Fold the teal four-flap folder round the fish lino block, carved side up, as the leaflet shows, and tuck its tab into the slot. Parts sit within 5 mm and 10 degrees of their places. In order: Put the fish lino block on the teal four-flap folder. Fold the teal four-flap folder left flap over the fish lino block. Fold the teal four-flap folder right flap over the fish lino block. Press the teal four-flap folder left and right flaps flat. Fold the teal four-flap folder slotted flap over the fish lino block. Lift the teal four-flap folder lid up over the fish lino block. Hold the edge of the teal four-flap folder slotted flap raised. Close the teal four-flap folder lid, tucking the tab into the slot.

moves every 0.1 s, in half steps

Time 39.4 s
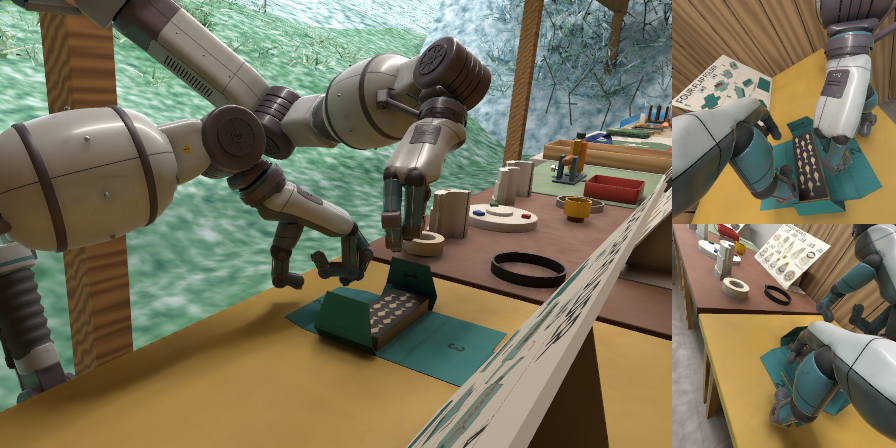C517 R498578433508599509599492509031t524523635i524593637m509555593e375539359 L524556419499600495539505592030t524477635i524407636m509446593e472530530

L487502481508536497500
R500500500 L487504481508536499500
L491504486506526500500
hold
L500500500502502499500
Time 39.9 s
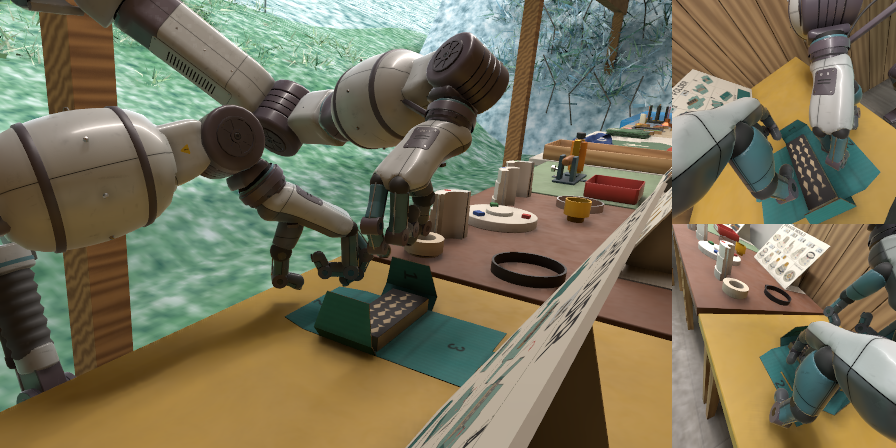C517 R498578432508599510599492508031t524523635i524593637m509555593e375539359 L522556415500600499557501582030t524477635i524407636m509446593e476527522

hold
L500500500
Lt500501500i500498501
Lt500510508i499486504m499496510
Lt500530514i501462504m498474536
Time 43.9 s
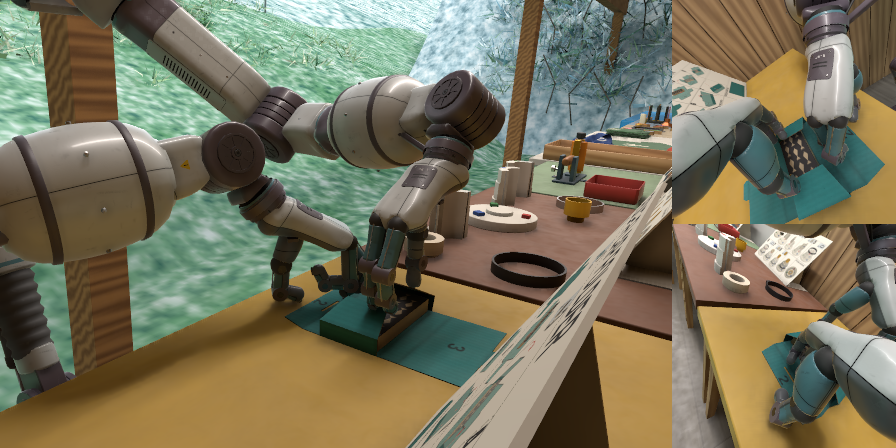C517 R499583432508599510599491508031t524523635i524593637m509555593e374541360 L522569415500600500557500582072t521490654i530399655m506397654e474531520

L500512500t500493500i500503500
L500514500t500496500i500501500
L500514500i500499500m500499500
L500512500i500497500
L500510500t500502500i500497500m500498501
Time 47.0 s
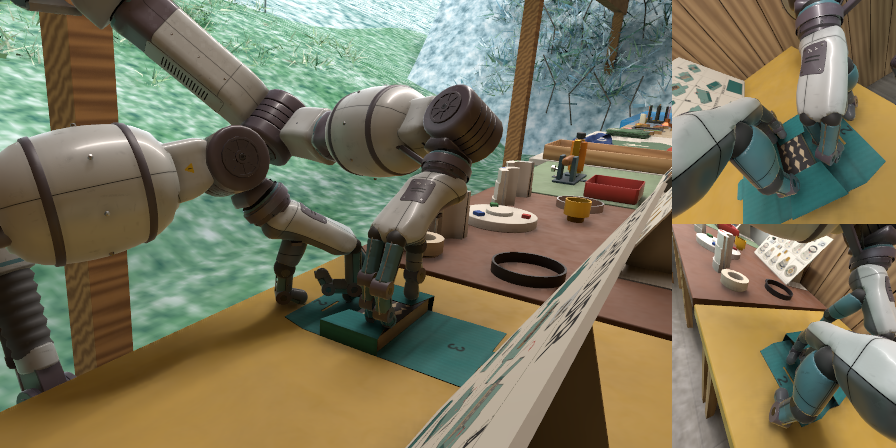C517 R500584431507599510599492508031t524523634i524593637m509555593e374540360 L522573415500600499557501582072t521489653i530397655m506395654e473532520

R507504495t499500501
R507504495
R507504495
R506504494
R506502494
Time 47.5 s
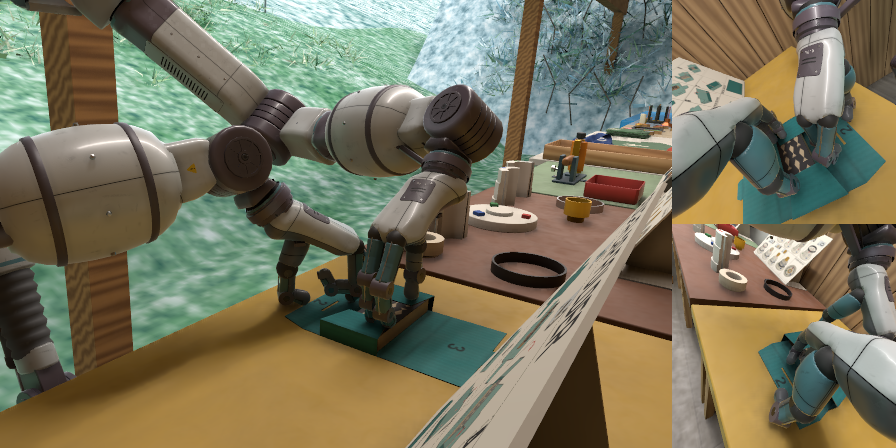C517 R501584431507599510599492508031t525523635i524593637m509555593e375540360 L522573415500600499557501582072t521489653i530397655m506395654e473532520

R500502500500500500500 L500508500
Rt498500500
Rt498500500
R502502499
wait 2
R494502502t499499500
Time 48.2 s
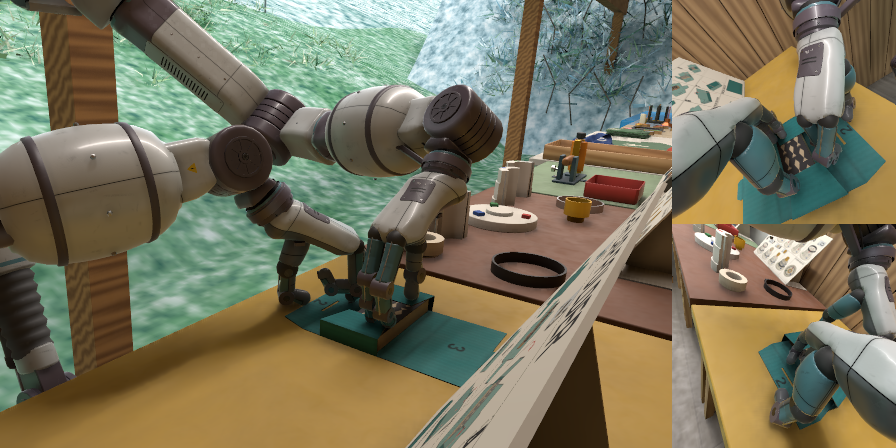C517 R501584431507599509599492508030t524523635i524593637m509555593e375540360 L522573415500600499557501582073t521489653i530397655m506395654e473532520

R489502506
R491506505
R499508503
R508508497
R514506493 L500506500
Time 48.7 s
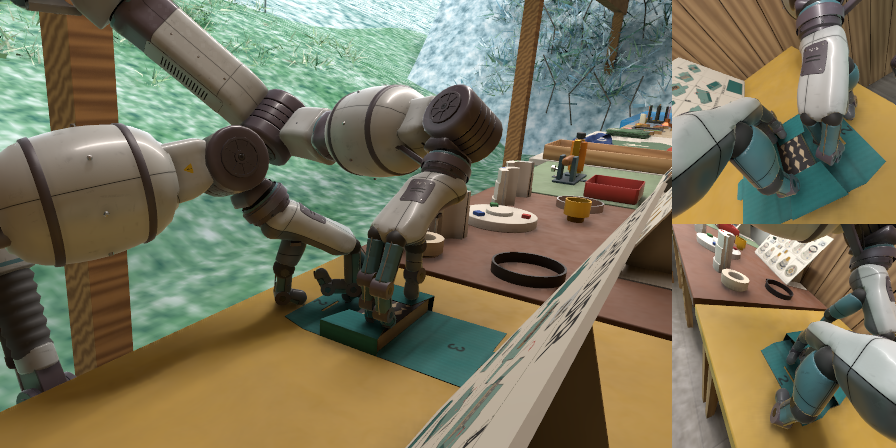C517 R500584431507599510599492508031t523523634i524593637m509555593e374541360 L522573415500600499557501582073t521489653i530397655m506395654e473532520

R514502491
R509496495t501500501 L502508499
R505488496t500500501
R507478495
R510470492
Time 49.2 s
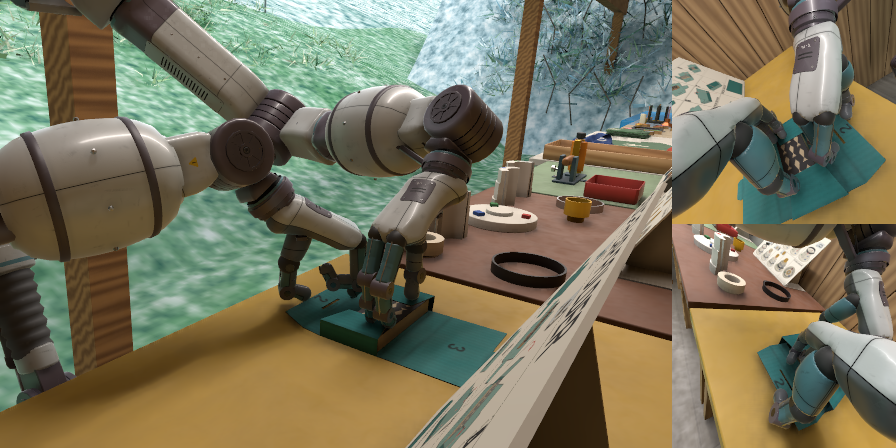C517 R502581430507599510599492508032t525522636i524593637m509555593e375540360 L522573415500600499557501582073t521489653i530397655m506395654e473532520

R512468492t499501499 L500506500
R510478492
R507490495t498502499 L500508500
Rt498503499
Rt497503499
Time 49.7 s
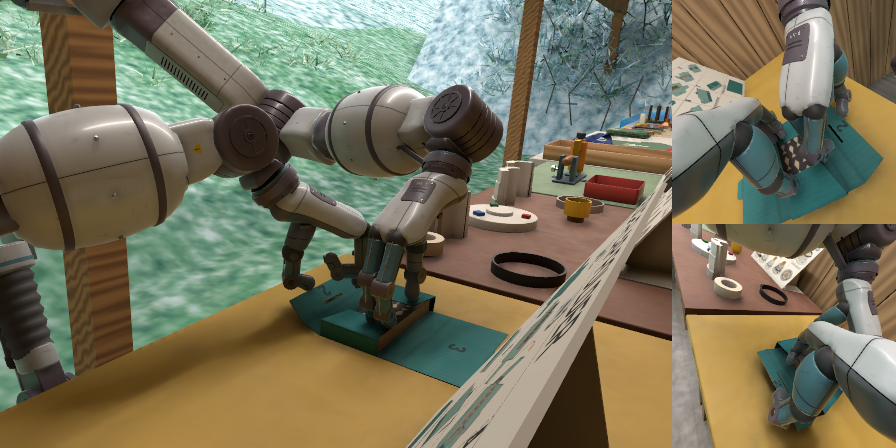C517 R503577429507599510599492508032t525522636i524593637m509555593e377538359 L522573415500600499557501582073t521489653i530397655m506395654e473532520

Rt497503498
R503492497501500491500 L499510503
R504480492503502478500 L499514503
R506470487502502465500e451522488 L498516501
R512468485505502460500t497502499e446528492 L498516501
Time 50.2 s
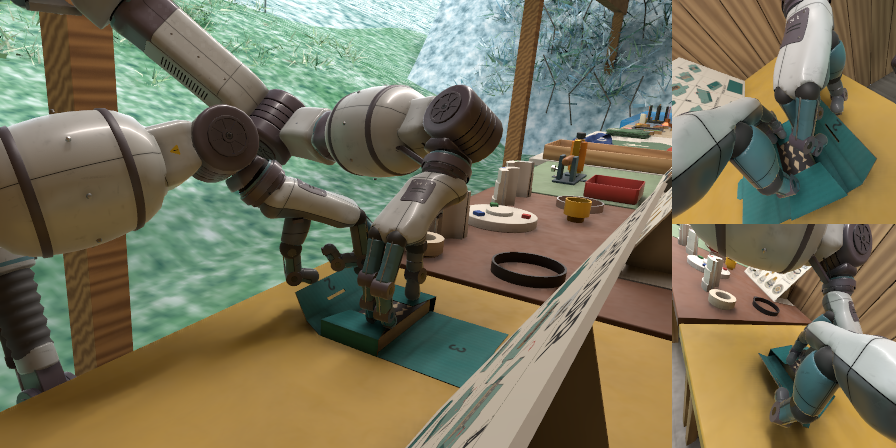C517 R504573428523597510597476507030t524524634i524593637m509555593e372541358 L522573415500600499557501582073t521490653i529397655m506395654e473532520

R515472482505502460500e447532500 Lt501497500i500505500m500505500
R517478481504502463500e448538510 Lt501493500i500507500m500506500
R503482490502510470500t499500500e449548529 Lt501490500i500509500m500507500
R477490513499520479500
R456492531498528488500t500499500
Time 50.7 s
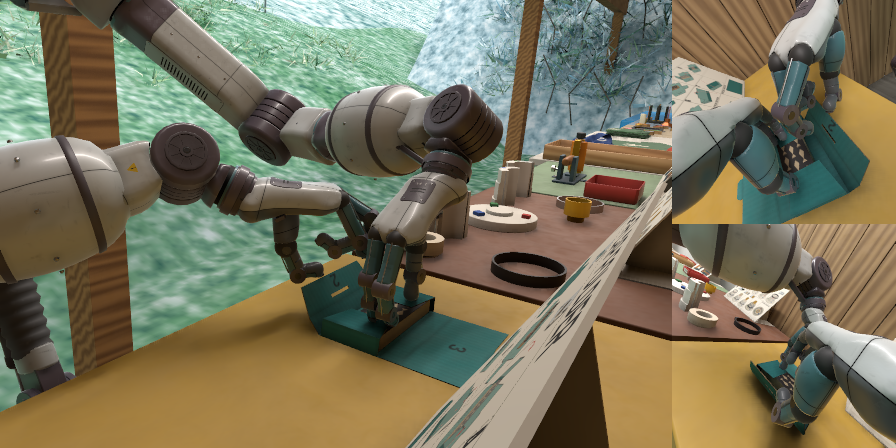C517 R504568427547588509588453498029t522524634i524593637m509555593e359551363 L522573415500600499557501582063t521485653i529402655m506402654e473532520

R447492536497532492500t501499500 Lt501494500i500504500m501500500
R446492534497534492500t502499501 Lt501497500i501501500m500499500
R448494531497534492500e453554595 Lt501499500i501499500m500498500
R460496525498526494500
R481496513 Lt501500500i500498500
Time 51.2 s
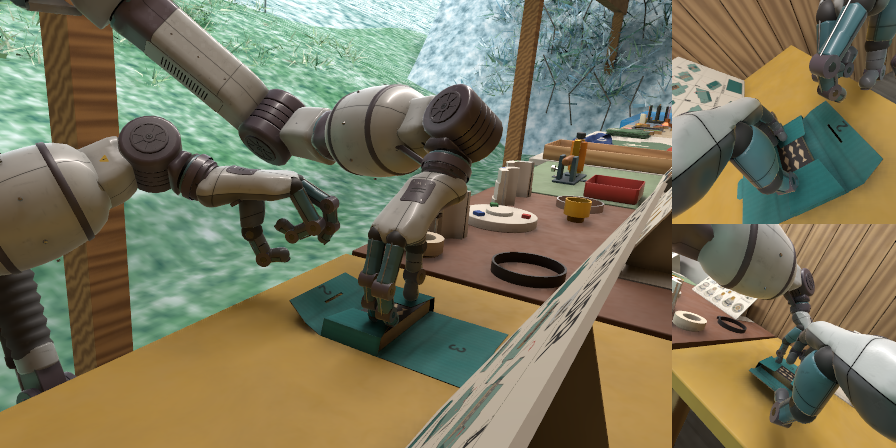C517 R492566434552585495583449477030t524523635i524593637m509555593e347565384 L522573415500600499557500582062t521484653i529402654m506401654e473532520

R497500503498506501500 Lt501501500m500499500
hold
Lt501502500
R500502500500500500500
Li501498500
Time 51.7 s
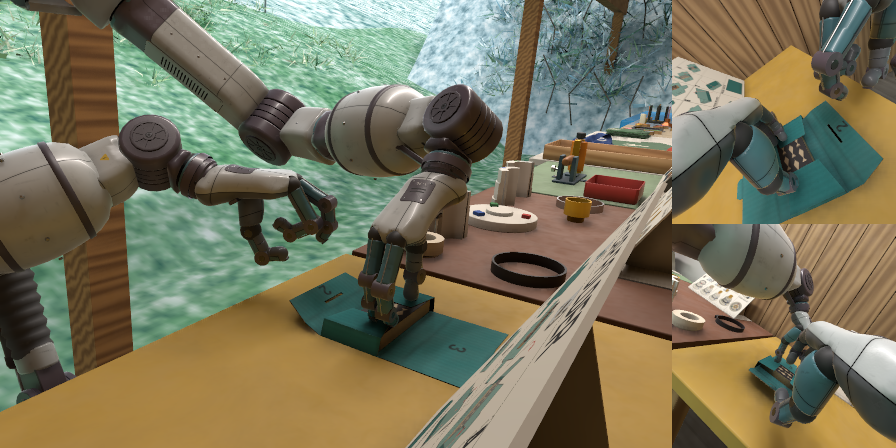C517 R491566434552585494582449476030t524523635i524593637m509555593e346566386 L522573415500600499557500582063t521485653i529402654m506401654e473532520

Rt505502501i499504501m500500501 Lm500498500
Rt533519503i500522507m499499518
Rt557544494i502555502m497536555
Rt559568476i507567491m497601553
Rt530578460i510553482m499626518
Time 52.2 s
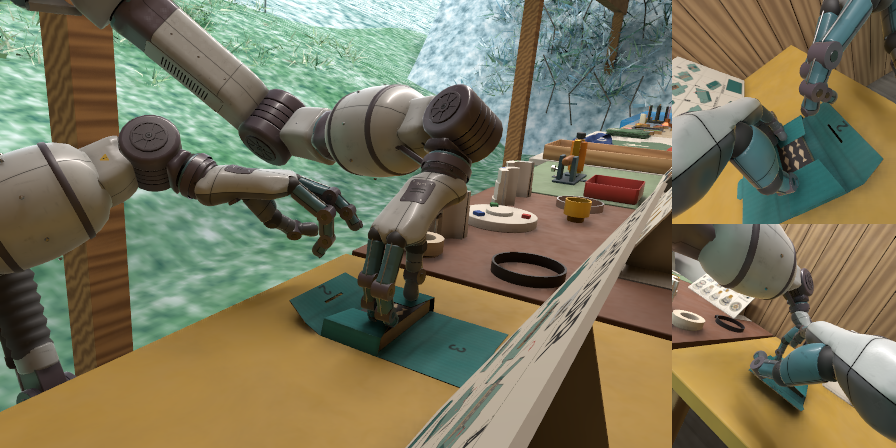C517 R491566434552585494582449476041t588573625i528655637m505615657e346566386 L522573415501600499557500582064t521485653i530402654m506400654e473532520

Rt496568458i511531480m501597484
Rt486540473i508515487
Rt492513489i503502499m500508493
Rt497491508i493474522m499474515
Rt491473518i488433537m499412517
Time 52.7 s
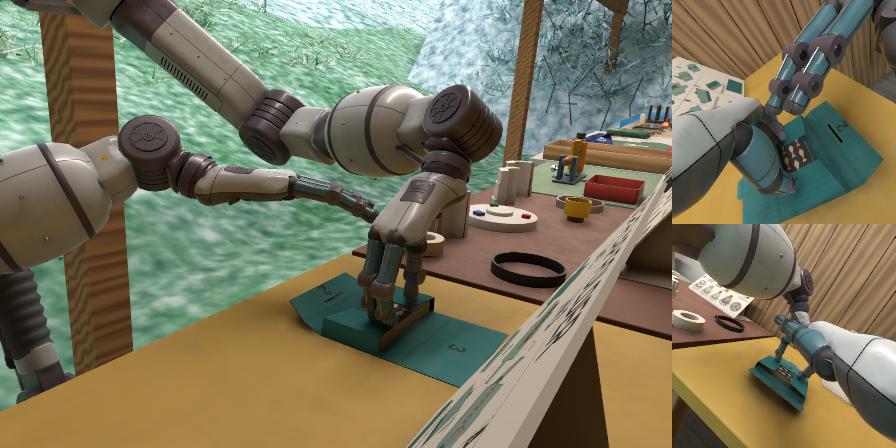C517 R491566434552585494582449476026t583619596i532661636m506668643e346566386 L522573415501600499557500582064t521485653i530402654m506400654e473532520

Rt474458518i490399528m501385482
Rt455451505i496414511m503406448
Rt452451496i500451499m504454447
Rt453451496i501484497m502488473
Rt458453491i500494499m500497491
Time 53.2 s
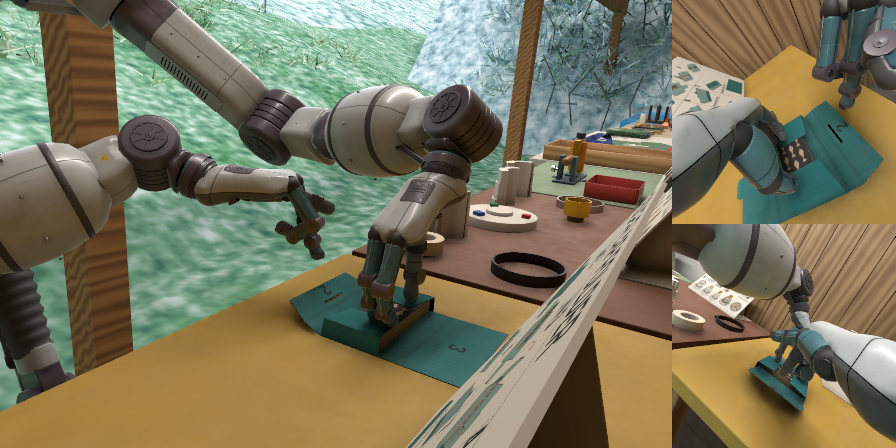C517 R491566434552585494582449476000t573604612i524573657m509555598e346566386 L522573415501600499557500582064t521485653i530402654m506400654e473532520

Rt461453488i500495499m500499494
R505514507497506497500t460451487i499495499
R510534522493516492500t462453489i499495499 Li500498501
R512552538490526491500t463452488i498495499e493528594
R514556544488530490500t464453488i497495498e498524603
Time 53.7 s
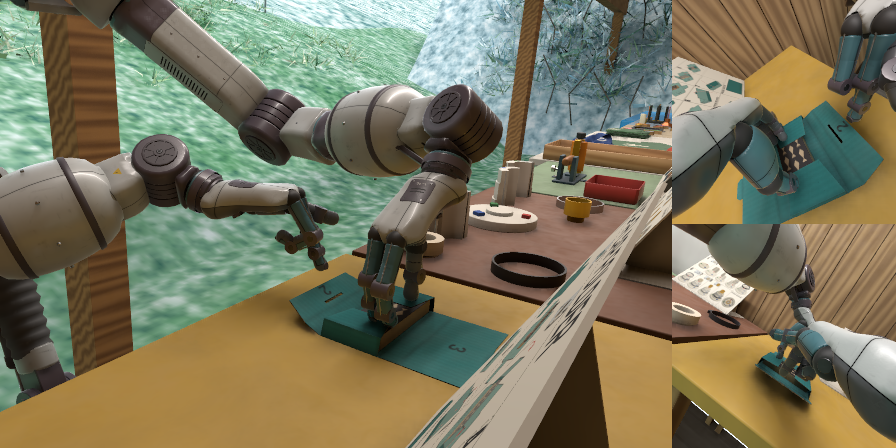C517 R493573438554583484577444469000t578606608i523574657m509554593e345569396 L522573415500600499557500582064t521485653i529402654m506399654e473532520

R523550534487530488500t462452490
R535540520487526488500t458449494i496495498
R538524506490520491500t456446494i497496499
R536508494t456446494i497497499
R531488485497504499500t457446495e533490490
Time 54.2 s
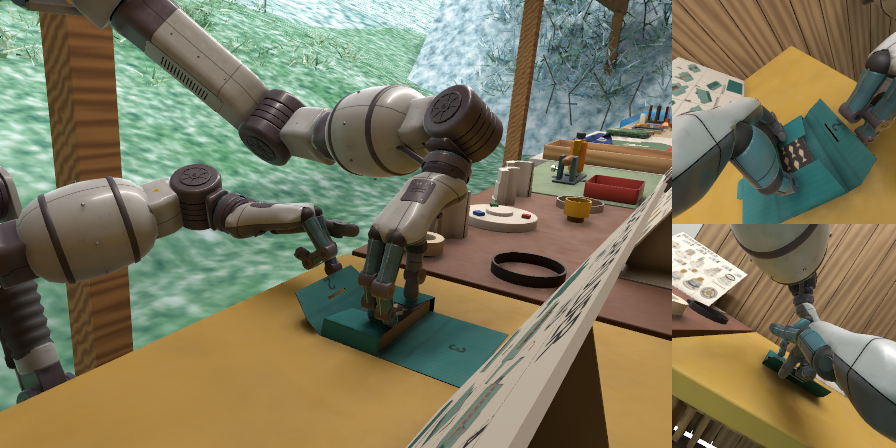C517 R500579440556577469567436462000t581607604i524570656m509554593e350571413 L522573415500600499557501582064t521485653i529402654m506399654e473532520

R527470480t457446495i498496498e542484462
R532464478t457445494i498496499e546480456
R541464473t455444493i498495498e544480467
R544476469t455444493i499491497
R543490472t456445494i499491497e534482477
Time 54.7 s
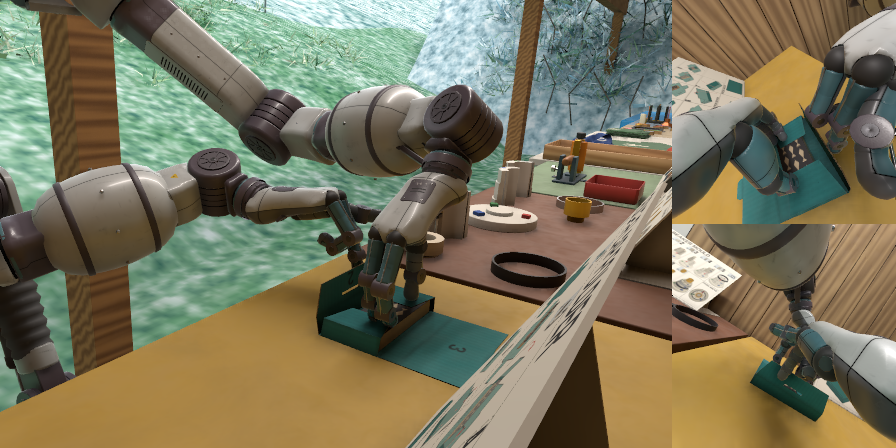C517 R509571434556577468567436462000t581607604i525564654m509554593e361566406 L522573415500600499557501582064t521486653i529402654m506399654e473532520

R534504477t454444493i499492498e533482469
R524508483t455445494i499494498e528482465
R515512488t454444493i499494498e517488475
R510514492t453443492
R510514492t454444493i499499500
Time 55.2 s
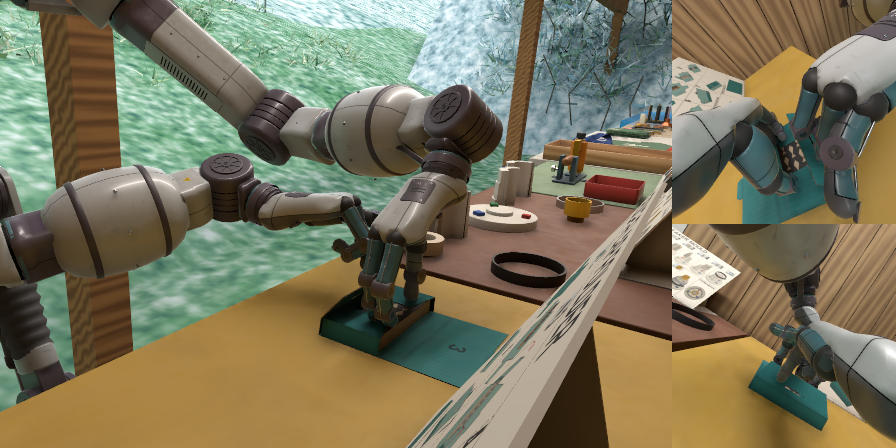C517 R514573431556577469566436462000t581607604i525561654m509554593e366563400 L522573415500600499557501582065t520486653i529402654m506399654e473532520

R508512493t454445493i499497499
R506510494t454445494i500495498
Rt454445494i500493497
Rt452443492i501490496
Rt452443492i500495498
R502506499t453445493i500495498
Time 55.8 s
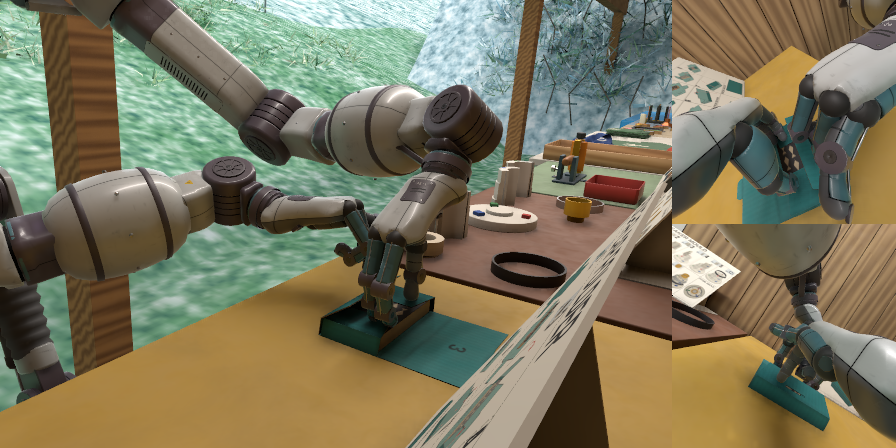C517 R514574430556577469566436462000t581607604i526560653m509554593e367563400 L522573415500600499557501582065t520486653i529402654m506399654e473532520

Rt453445493
R502510499t453444493
R502512499t451443492i502490496
R502512499t451443492i501496499
R502510499t453445493i502490496
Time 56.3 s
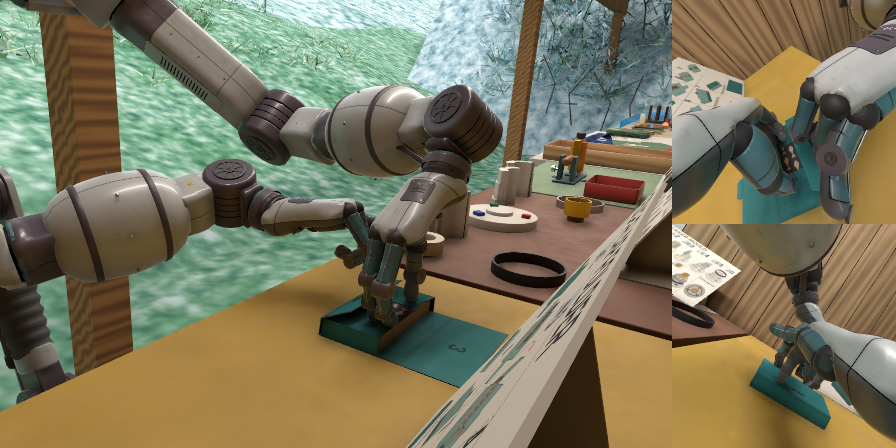C517 R515574430556577468566436462000t581607604i526560653m509554593e367563400 L522573415500600499557501582065t520486653i529402654m506399654e473532520

R502512499t453445493i501496499
Rt452444492i501495498
R500510500t451443492
R502510499t451443491
Rt452445493i501496499
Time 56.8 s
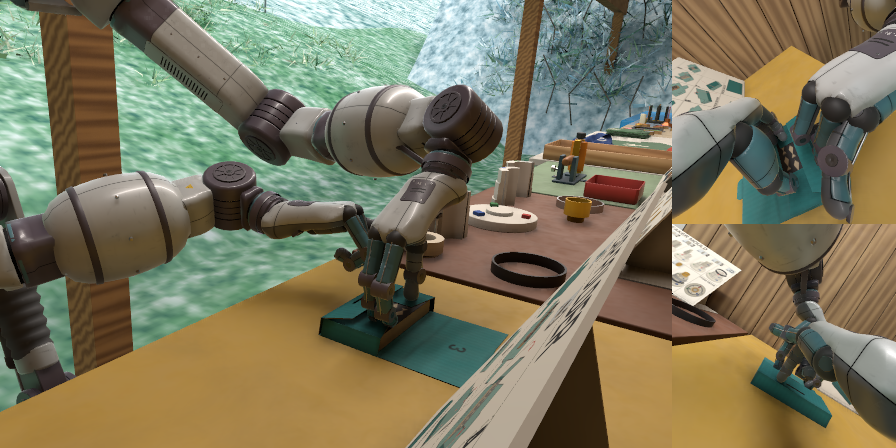C517 R515576430556577468566436462000t581607604i526561653m509554593e366563400 L522573415500600499557501582065t520486653i529402654m506399654e473532520

Rt451443492i502490496
Rt452445493i501496499
Rt451443492i501495498
Rt451443492
R502508499t450443492 L501508502t501507501i500491500m500494500
R502512499t452445493i501496499 L501494502t501530497i500475496m500477496
Rt454446491i501489496 L511472494t503550486i501446482m500449483
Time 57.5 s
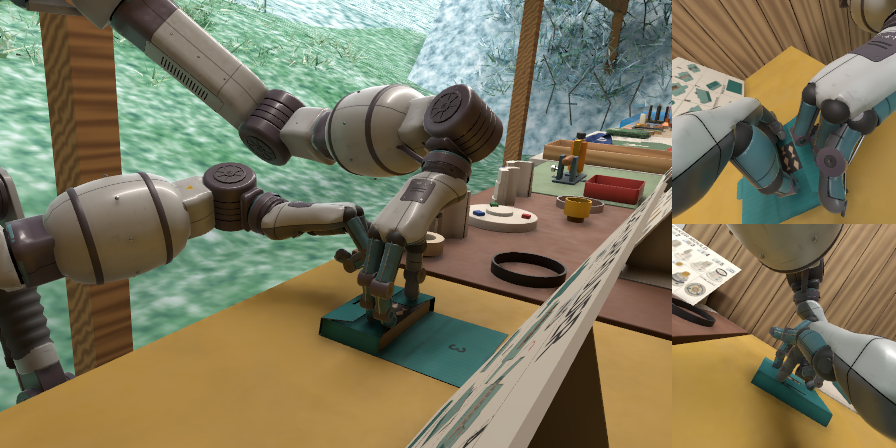C517 R515576430556577468566436462000t576605610i526561654m509554593e366563400 L522573415500600500557500582081t521494654i529393654m506392654e473532520

R500512500t459448487 L531448478t501550477i500448477m500449478
Rt461449486i501488496 L536450475t496530481i500465481m500465482
Rt460447484i500493498 L522478484t498512488i500485489m500485490
R500514500t461448487i500492497 Lt500504495
R500516500t457447492i499488495
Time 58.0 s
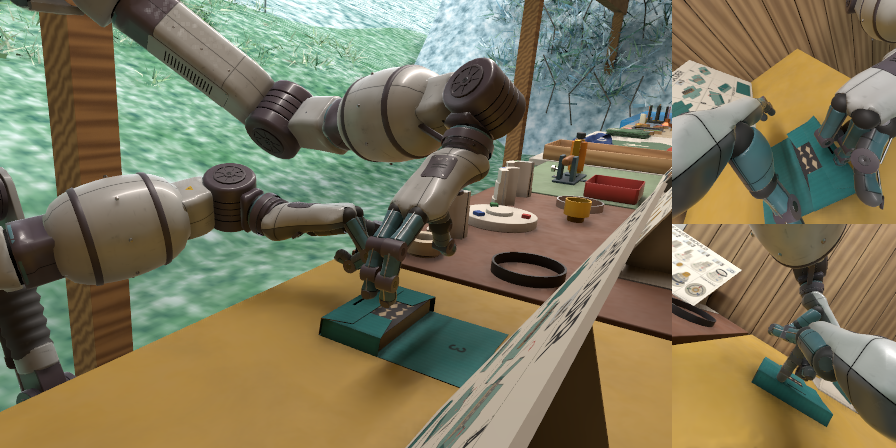C517 R515576431556577469566436462000t581607604i525561654m509554593e366563400 L527564411500600500557500582119t521543631i530341631m506340632e477527515

Rt455446493i500488495
R501516497t453444492
Rt453443492
Rt454445493i501488496 L502504499
Rt454445493 L504506499
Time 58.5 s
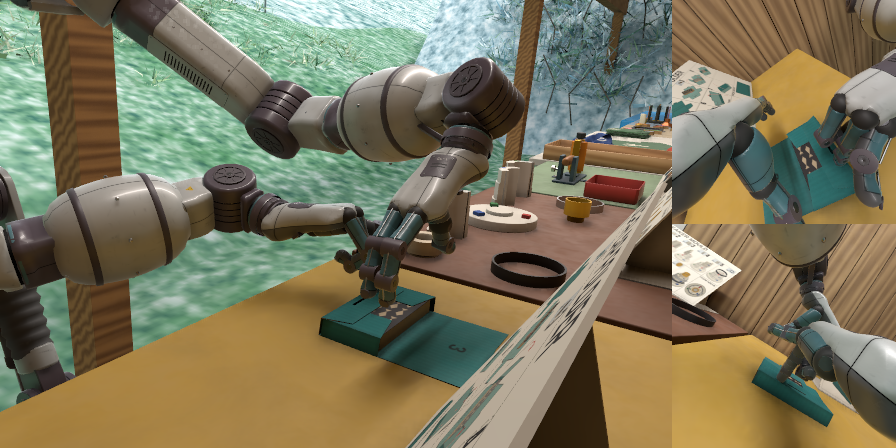C517 R515576431556576469566435462000t581607604i525561654m509554593e366563400 L527564411500600500557500582119t522545630i530340630m506340631e477527515

Rt454445492
Rt452444492i501489495
Rt452444492
Rt453445493i502489495
Rt453445493i501490496
Rt453444492i502489496 Lt500498502i499503504m500507503
Rt451443492 Lt500490510i496512513m500540509
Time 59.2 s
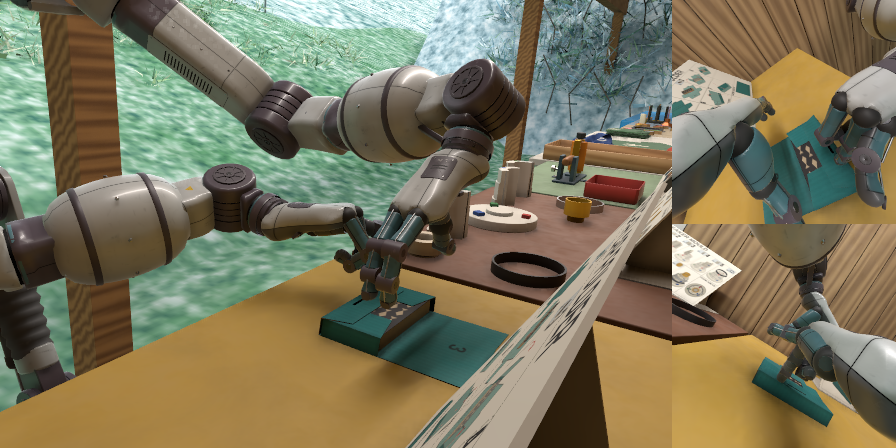C517 R515576431556576469566435462000t582607603i526560654m509554593e366563400 L528565411500600500557500582119t522544631i529341632m506343633e477528515

Rt451443492i502490496 Lt501481517i493522519m501584493
Rt452445493i502489495 Lt497473518i493524517m502590470
Rt451443492 Lt501478512i496520510m503563457
Rt452445493i502490496 Li498513505
Rt451444492i502489495 Lt501494502m501508487
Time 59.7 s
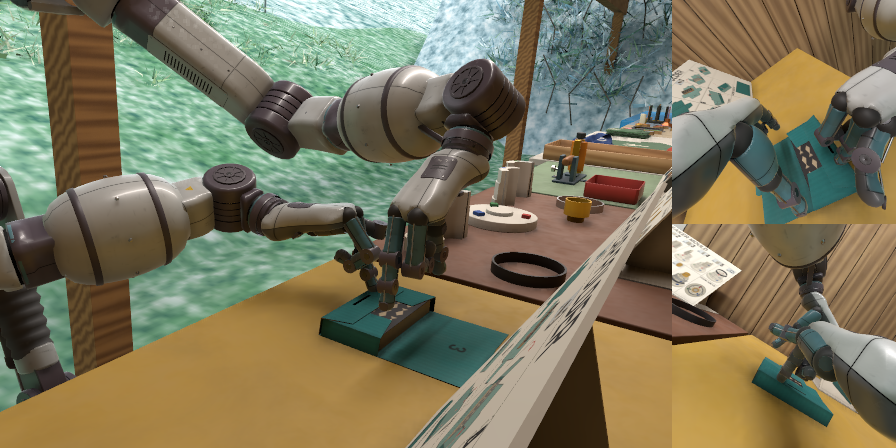C517 R515576431556576469566435462000t582607603i526560654m509554593e366563400 L528565411500600500557500582088t522515651i522370652m508443598e477528515

Rt450443492 Lt501498501m500503493
Rt452444492 Lt501500501
Rt454446491 Lt500496501i500502501
R501514497t457447486 L509504497500494500500t499493501i500511502
Rt458447484i501489495 L521506493501482497500t499490501i500514502
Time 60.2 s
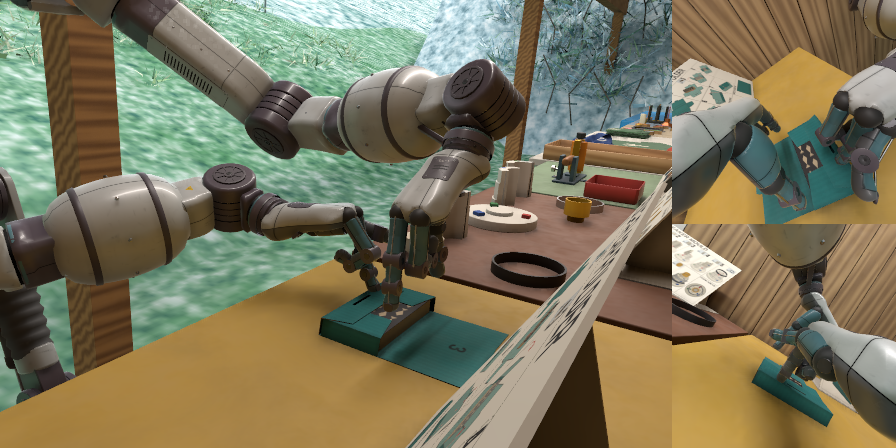C517 R515576431556576469566436462000t576604611i526560654m509554593e366563400 L529565411500600500555500584077t522509653i521378654m508445593e477528515

Rt460449485i501488495 L530508489503474497500t499490501i500515501
Rt459448485i500488495 L533510486503472497500t499489500i500511500
Rt461450487 L535510485501474496500t500489500i500511500
Rt461450487i501487495 L533510486501474496500t500489500i500511495
Rt461450489i499489496 L533508486502472495500t500491499i501511489
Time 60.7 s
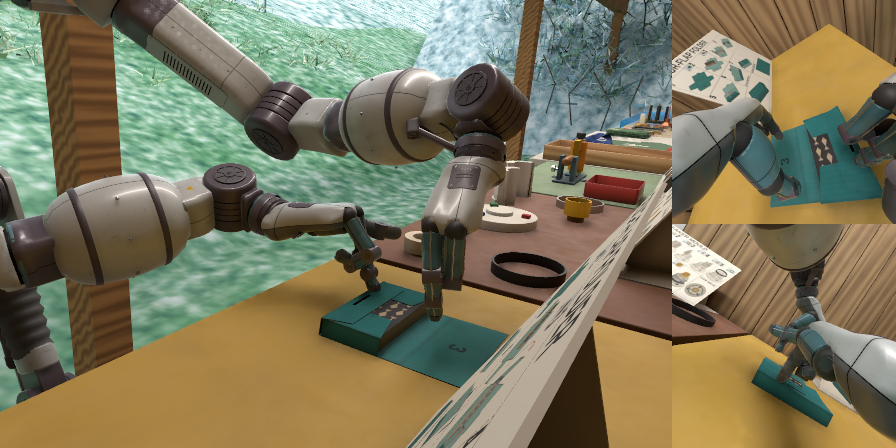C517 R515576430556576469566435462000t581607604i526559653m509554593e366563400 L537567408503600502533497594050t522492653i522398652m508445593e477528513

Rt457447492i501488495 L533508486502472495500t500490493i502510484
Rt455445492 L533510486502472495500t502489486i501503492
Rt454445492i500488495 L533510486502474495500t502490483i501503492
Rt455446494 L533510486502474495500t501494497i501503497m500500499
Rt453444492i502486494 L534508488502472493500t499498503i501506495m500500496
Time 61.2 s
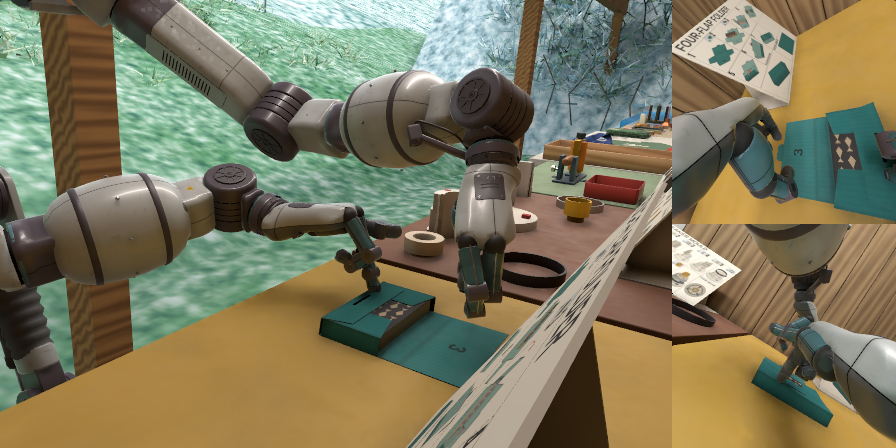C517 R515576430556576468566435462000t582607603i526560654m509554593e366563400 L545569404505600506510494599031t523478640i524407637m508445593e477528510

Rt455446493i501488494 L532508489502472493500t500499497i500500499m500501500
Rt453444492 L531508487502474495500t500499495i500500501m500500501
Rt453444492i500490496 L531510485502474495500t501496493i500501500m500500499
Rt454445493i500494498 L529514485502472495500t501501497i500499500m500500501
Rt454445493i500493498 L524522489501478496500
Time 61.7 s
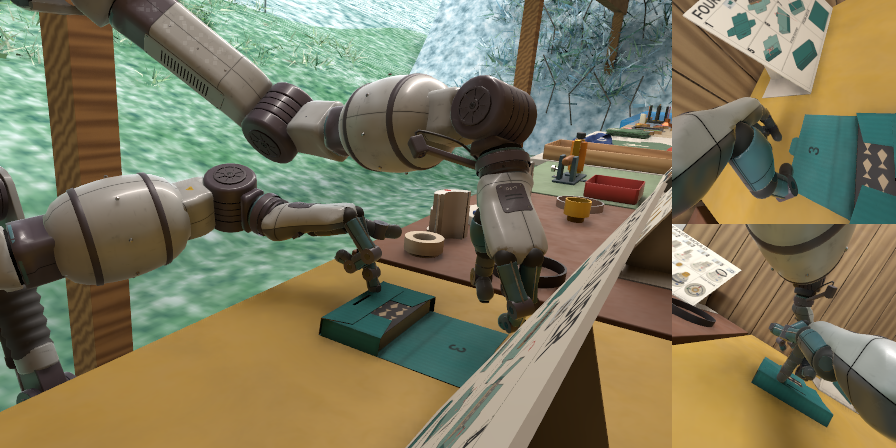C517 R515576430556576469566436462000t582607603i526561654m509554593e366563400 L552571401507599510486491599028t524476635i524408636m508446592e476528507

Rt454445493i501490496 L519530493501486496500t500502499
Rt454445493i501489495 L511536496
Rt452444492i502487494 L506542498
Rt452444492i501489496 L502540499
Rt453445493i501493497 L500532500
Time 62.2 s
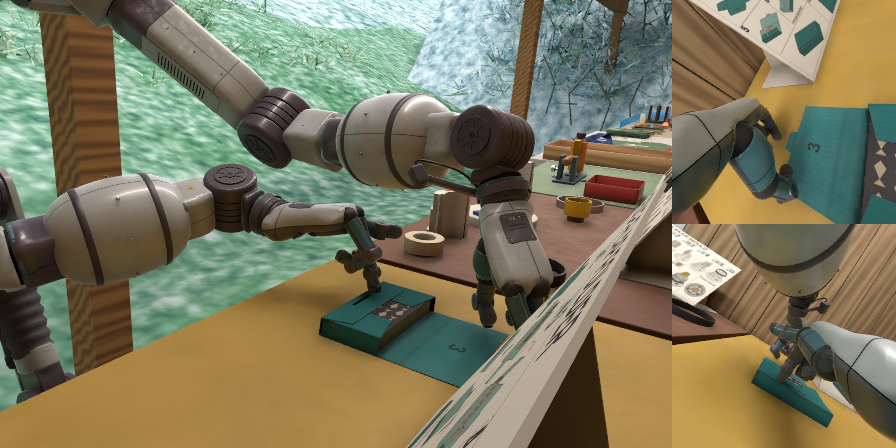C517 R515576430556576469566435462000t582607603i526560654m509554593e366563400 L554580400508599510482492598030t524477635i524407637m508446593e475530505

R498516501t453445493 L503522501
Rt453445492i502489495 L503518501
R501514497t451444492i502490496 L502514499
Rt451444492
R501516497t452445493
Rt452445493 Li500499500
